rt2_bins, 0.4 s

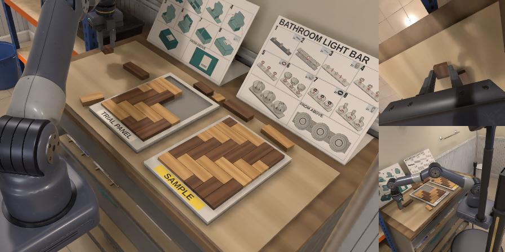R 540 431 87, -2 0 -100, 99 -16 -2, 34. Base. Camera -104 -591 741, 56 51 -65, 72 -69 8

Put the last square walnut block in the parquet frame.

0 161 48 128 129 134 141 254 128 128 128
